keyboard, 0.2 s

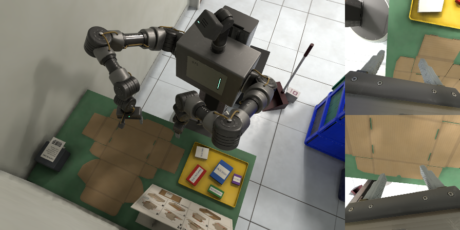R -211 1160 532, 0 100 0, -100 0 5, 80. L 38 1207 509, 0 100 0, -46 0 -89, 81. Base. Camera 1310, -1 90 44, 100 1 0

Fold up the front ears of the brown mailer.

R> a32 f23 w26 e4 x33 L> a7 f13 s3 e18 x33
